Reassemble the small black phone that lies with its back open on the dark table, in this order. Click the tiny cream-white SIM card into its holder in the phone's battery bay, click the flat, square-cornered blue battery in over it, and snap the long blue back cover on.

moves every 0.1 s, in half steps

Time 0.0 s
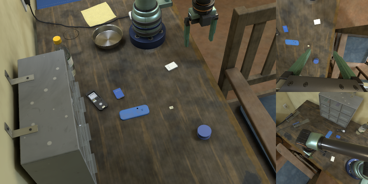C553 R534702456500600500597500523080

R500500500500500500476
R491502498500508500500
R477506496500518500500
R456512492500536500500
R436520485500554500500
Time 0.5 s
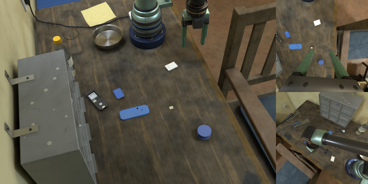C553 R527703455500600500600500504056

R417526483500570500500
R407528481500578500500
R403530480500582500500
R401534480500584500500
R401536480500586500500
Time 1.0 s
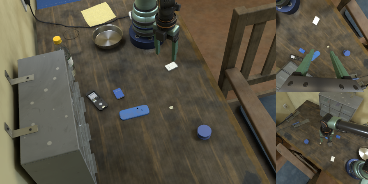C553 R504711450500600500581500442056

R403536480500586500500
R401538480500586500500
R399542480498584500500
R398546478498584500500
R398548478500584500500
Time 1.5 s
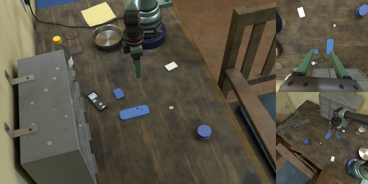C553 R475723445500600500509500400056

R398552478500582500500
R398556476498580500500
R402562478498576500500
R409568480498572500500
R415578481498566500500
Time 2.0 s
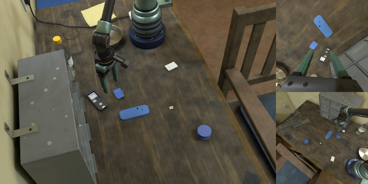C553 R451737440500600500447501415056

R423588482498558500500
R443588486500542500500
R466580492498524500500
R483564495498512500500
R495542497
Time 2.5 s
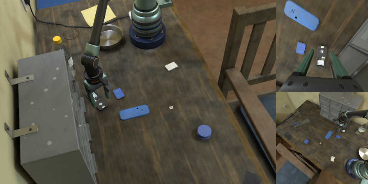C553 R438759438500600501421501438056

R500522498
hold
hold
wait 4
R500502500
R500506500
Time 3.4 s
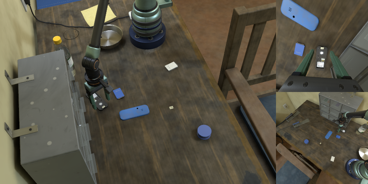C553 R438761438500600500422500438056

R500510500
R500510500
R500510500
R500510500
R500510500
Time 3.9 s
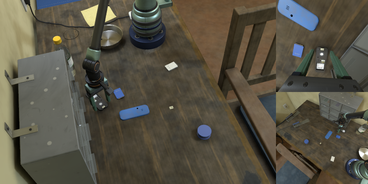C553 R438764438500600500422500438056

R500510500
R500508500
R500506500
hold
hold
R500500500500500500485
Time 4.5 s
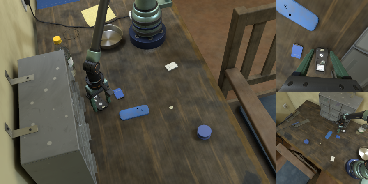C553 R438766438500600500422500438056

hold
hold
hold
R500500500500500500496
R502500500
R506500499
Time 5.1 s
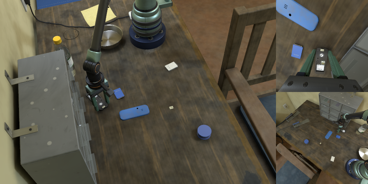C553 R439766438500600500422500438043

R514500497
R520500498
R522500498
R518500499
R512500498
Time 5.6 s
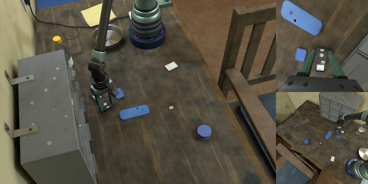C553 R443766437500600500422500438043

hold
hold
R500500500500502500513
hold
R500500500500500500500
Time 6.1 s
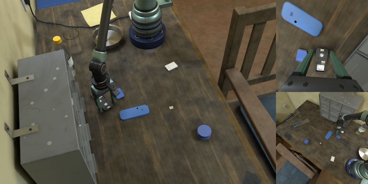C553 R444766437500600500421500438056

R500488500
R500472500
R500472500
R500486500
hold
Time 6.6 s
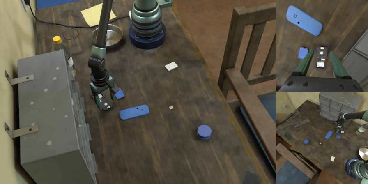C553 R444761437500600500421500438056

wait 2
R502484500500500500460
R510470500500502500460
R539462501500506500460
R567464502500510500462
R594472501500514500500
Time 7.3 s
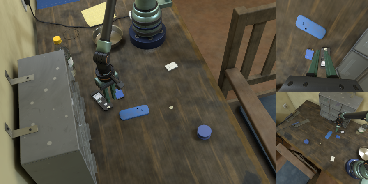C553 R449755437500600500420500441016

R608482500500516500500
R614492499500514500500
R616498499500514500500
R614504499502514500500
R614508501502514500500
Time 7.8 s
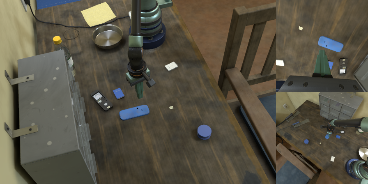C553 R481752436500600500412500453000

R616518501500514500500
R608526500500512500500
R585538498500510500500
R557548498498508500500
R528544499
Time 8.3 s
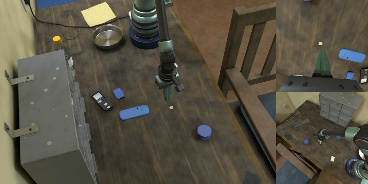C553 R506760436500600500407500462000

R510530498
R502516498500500500500
hold
hold
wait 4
R500502500
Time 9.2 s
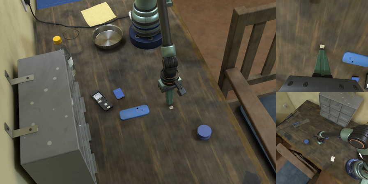C553 R507764436500600500407500463000

R500506500
R500508500
R500506500
R500504500
R500506500
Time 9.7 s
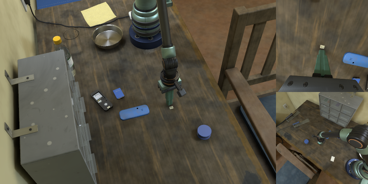C553 R507766436500600500407500463000

R500506500
R500506500
R500504500
R500504500
R500500500
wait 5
R502502498
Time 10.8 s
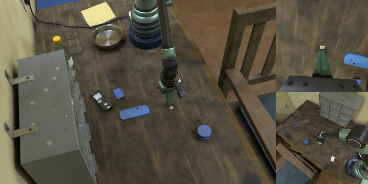C553 R507767436500600500407500463000

R503502493500498500500
R504502489500492500500
R504502487500484500500
R504504487500476500500
R505502485498472500500
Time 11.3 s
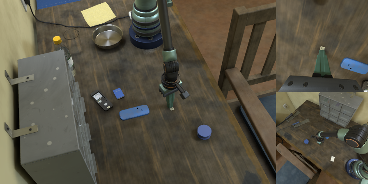C553 R508767433500600501413500450000

R505502485498472500500
R506502487500472500500
R507502484500472500500
R508502486500472500500
R510502486498472500500
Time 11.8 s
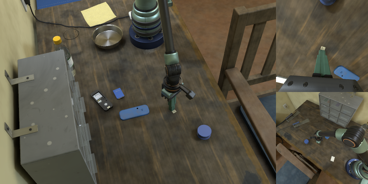C553 R509767429500600501429500430000

R512502486498472500500
R510502488500472500500
R510502488500472500500
R512502488498472500500
R512502490500472500500
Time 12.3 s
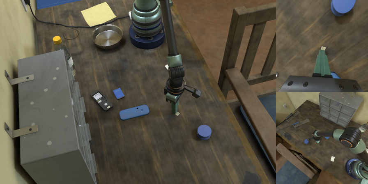C553 R512767427500600500447500415000

R512502490500472500500
R513502492500472500500
R513502492498472500500
R513502492500472500500
R515502491500472500500
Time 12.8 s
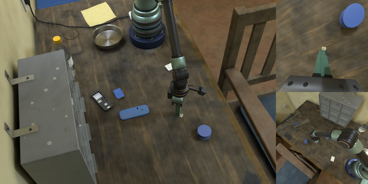C553 R515767424500600500473500404000

R517502493500472500500
R515502495498472500500
R515502495500472500500
R516502497500472500500
R516502497500472500500
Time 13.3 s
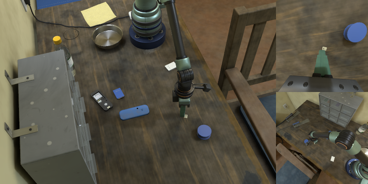C553 R519767423500600500500500400000

R516502499500478500500
R516502499500486500500
R519502503
R519502503
R518502501
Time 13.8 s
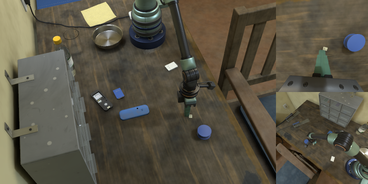C553 R524767422500600500508500400000

R519502503
R519502503
R517502503
R516502501
R512502500
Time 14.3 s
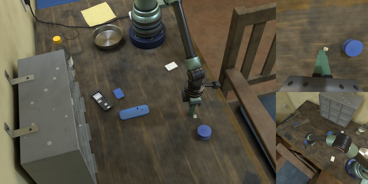C553 R528767423500600501508501400000

hold
R500500500
R498500500
hold
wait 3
R495500497500512500500
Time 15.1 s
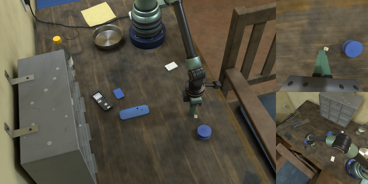C553 R528767423500600500508500400000

R494498491498524500500
R495500487498530500500
R499502484500526500500
R504502489500516500500
R507502495
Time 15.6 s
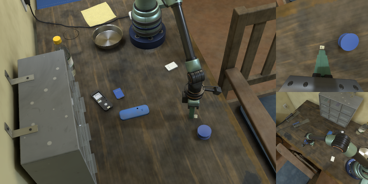C553 R527767420500600500487500401000

R510502500
R514502499500496500500
R516502497500486500500
R514502497500476500500
R514502497500472500500
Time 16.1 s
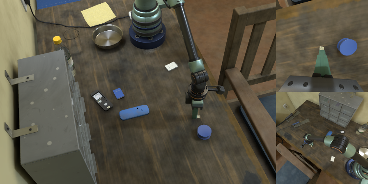C553 R531767419500600500496500400000

R516502497500472500500
R518502497500472500500
R516502499500472500500
R516502501500478500500
R517502503500486500500
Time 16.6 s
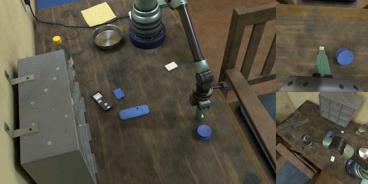C553 R535767419500600500520500402000

R517502505
R517502505
R517502505
R517502505
R519502505
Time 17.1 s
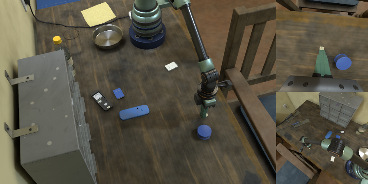C553 R539767420500600500523500403000

R519502505
R517502505
R519502505
R519502505
R519502505
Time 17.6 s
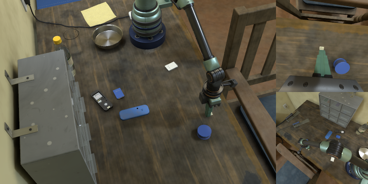C553 R544767421500600500523500403000

R519502505
R517502505
R517502505
R517502505
R517502505
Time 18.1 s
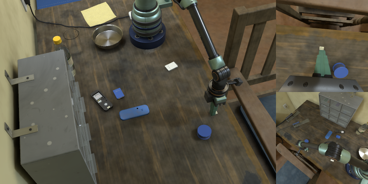C553 R549767422500600500523500403000

R517502505
R517502505
R517502505
R517502503
R517502505
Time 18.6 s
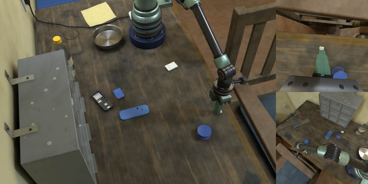C553 R554767423500600500523500403000

R517502505
R517502505
R519502505
R517502503
R515502503
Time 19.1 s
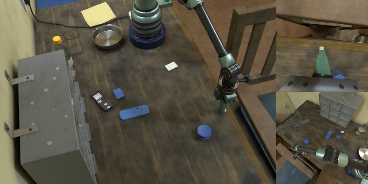C553 R558767424500600500523500403000

R513502504
hold
R498500500
R496500499
hold
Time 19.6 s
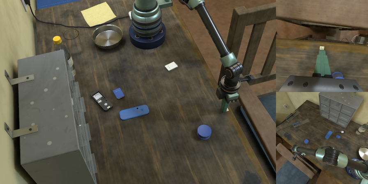C553 R559767425500600500523500403000

hold
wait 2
R500500502
R503502504500498500500
R507502505
R509502504
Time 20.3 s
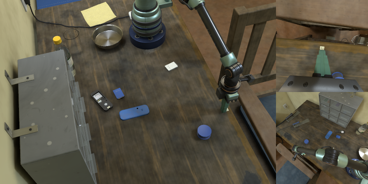C553 R560767425500600500524500403000

R511502504
R511502502
R511502502
R509502502
R509502502
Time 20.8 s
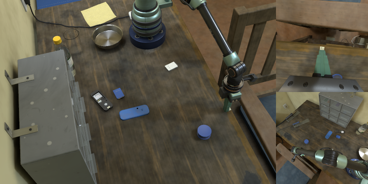C553 R562767426500600500524500403000

R509502502
R504502501
R498500500
hold
hold
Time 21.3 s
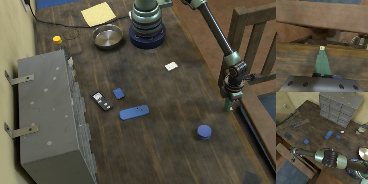C553 R563767426500600500524500403000

hold
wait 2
R500496498500500500540
R500492500500498500540
R500488500498488500540
R502488502500472500540
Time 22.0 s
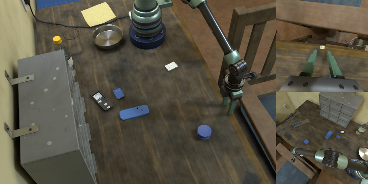C553 R563765426500600500530500405043

R504490501500446500511
R506492501500424500500
R507496503500408500500
R509498502500398500500
R509498502500394500500
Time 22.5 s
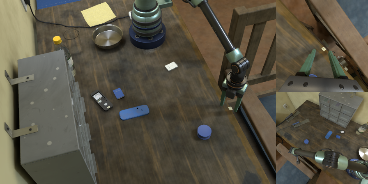C553 R565764426500600500588500453045

R509498502500394500500
R509498502500392500500
R508500500500392500500
R508500500500392500500
R507500503500392500500
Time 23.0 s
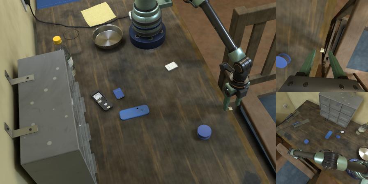C553 R567763427500600500592500539045

R507502503500394500500
R509502502500392500500
R509502502500392500500
R509502502500396500500
R506504501500410500500
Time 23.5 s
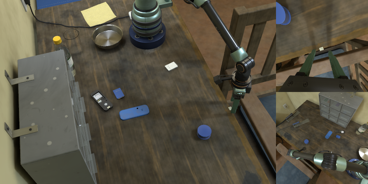C553 R569764427500600500510500599045

R504506501500426500500
R504508501500448500500
R502508502500468500500
hold
R500502500
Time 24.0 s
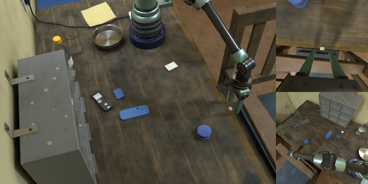C553 R570765428500600500477500597045

hold
R500500500500500500500
R500500500
hold
hold
R500500500500500500461
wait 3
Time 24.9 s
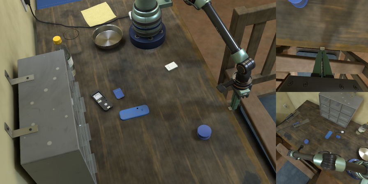C553 R570766428500600500476500597002

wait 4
R500500500500500500540
R500500500500500500540
R500500500500500500540
R500500500500500500522
hold
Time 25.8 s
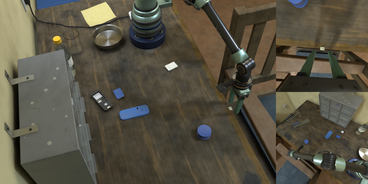C553 R570766428500600500477500597042

hold
hold
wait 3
R500500500500500500473
hold
hold
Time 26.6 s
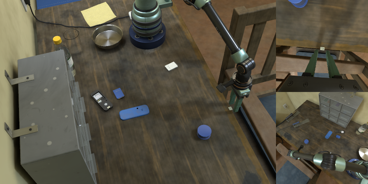C553 R570766428500600500477500597018

hold
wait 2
R500502500
R500504500
R500504500
R500504500
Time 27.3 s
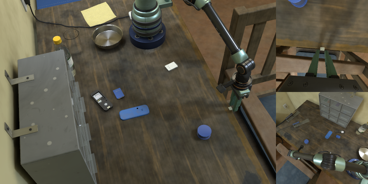C553 R570766428500600500477500597018

R500506500
R500508500
hold
hold
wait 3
R500500500500500500497
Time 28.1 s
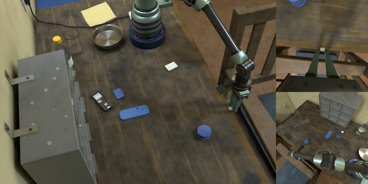C553 R570767428500600500477500597018

hold
R500496500
R500492500
R496486499
R489482496
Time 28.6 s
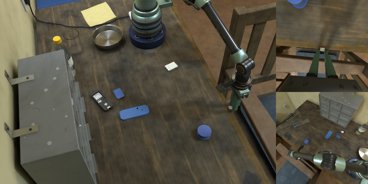C553 R569765427500600500476500597015

R479484494
R468488494
R472492493
hold
hold
